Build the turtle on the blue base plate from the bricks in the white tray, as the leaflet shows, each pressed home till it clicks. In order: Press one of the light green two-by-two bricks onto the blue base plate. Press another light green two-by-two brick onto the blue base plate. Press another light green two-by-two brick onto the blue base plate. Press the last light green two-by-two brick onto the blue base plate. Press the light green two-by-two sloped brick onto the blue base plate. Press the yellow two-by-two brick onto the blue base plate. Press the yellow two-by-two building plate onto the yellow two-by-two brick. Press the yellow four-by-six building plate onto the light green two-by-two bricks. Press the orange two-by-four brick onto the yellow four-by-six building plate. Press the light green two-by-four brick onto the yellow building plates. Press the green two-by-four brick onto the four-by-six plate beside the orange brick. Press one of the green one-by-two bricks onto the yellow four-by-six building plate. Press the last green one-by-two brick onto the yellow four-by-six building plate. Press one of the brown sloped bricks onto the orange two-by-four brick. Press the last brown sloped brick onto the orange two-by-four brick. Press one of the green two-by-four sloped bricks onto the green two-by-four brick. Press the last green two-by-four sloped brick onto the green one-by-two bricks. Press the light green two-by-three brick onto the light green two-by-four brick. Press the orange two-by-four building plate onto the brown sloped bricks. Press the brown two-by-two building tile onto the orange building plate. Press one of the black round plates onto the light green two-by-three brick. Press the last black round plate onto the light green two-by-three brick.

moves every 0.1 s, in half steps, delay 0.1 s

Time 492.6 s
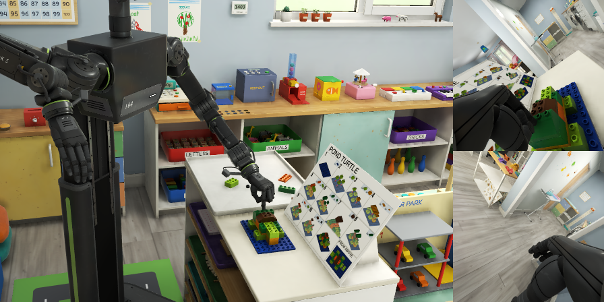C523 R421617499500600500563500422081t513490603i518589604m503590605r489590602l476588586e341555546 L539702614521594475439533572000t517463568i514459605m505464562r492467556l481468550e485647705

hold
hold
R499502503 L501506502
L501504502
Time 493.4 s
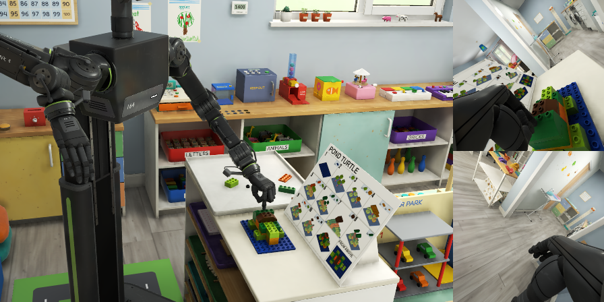C523 R422617499500600500563501422081t513490603i518589604m503590605r489590602l476588586e341555546 L540702614520595476439531573000t517463568i515460605m505464562r492467556l481468550e486647705

L514468514i499500500
Li500501500
hold
hold
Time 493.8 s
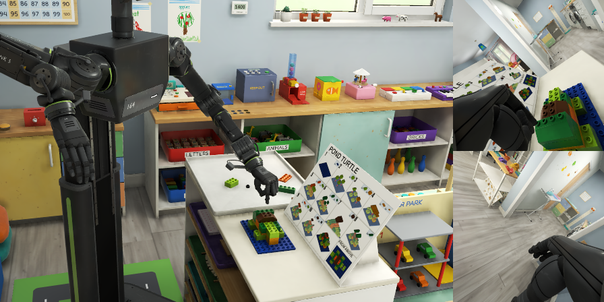C523 R422617499500600500563501422081t513490603i518589604m503590605r489590602l476588586e341555546 L542697616520595477439530573000t517463568i514459605m505464562r492467556l481468550e489643708

hold
L491510493
L482518488
L482524488
L489522494
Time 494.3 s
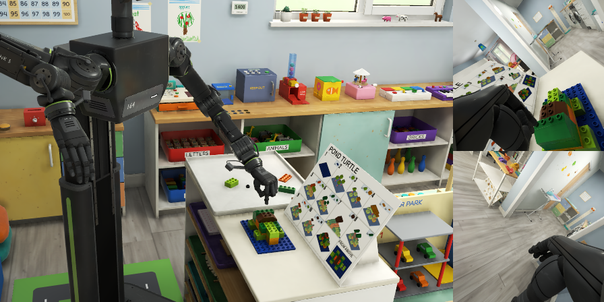C523 R422617499500600500563501422081t513490603i518589604m503590605r489590602l476588586e341555546 L541698615520595477439530573000t517463568i515459605m505464562r492467556l481468550e488644707

L497520497
L500516500
L500516500
L498514501
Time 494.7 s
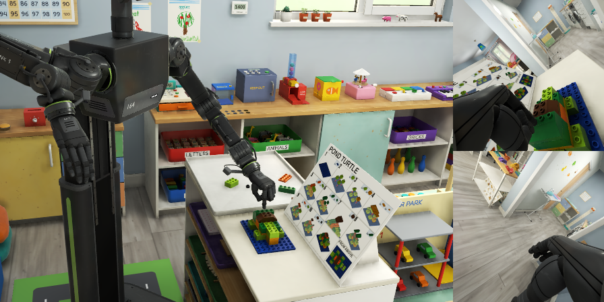C523 R422617499500600500563501422081t513490603i518589604m503590605r489590602l476588586e341555546 L540701614520595477439530573000t517463568i515459605m505464562r492467556l481468550e487646706

L498514501
L498516501
L498520501500500500500
L498524501
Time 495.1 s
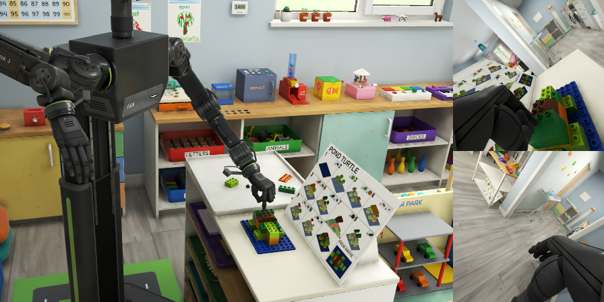C523 R422617499500600500563500422081t513490603i518589604m503590605r489590602l476588586e341555546 L540702613520595476439531573000t517463568i515459605m505464562r492467556l481468550e486647705

L501528502
L501532502501500502500i500501500
L501536502
L500538500
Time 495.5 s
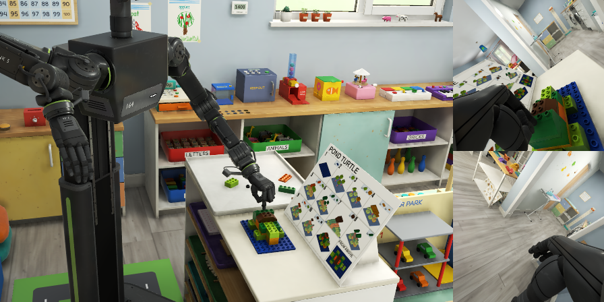C523 R422617499500600500563500422081t513490603i518589604m503590605r489590602l476588586e341555546 L540702614521595475440533573000t517463568i514459605m505464562r492467556l481468550e486647705

hold
L506506500500500500500
hold
hold
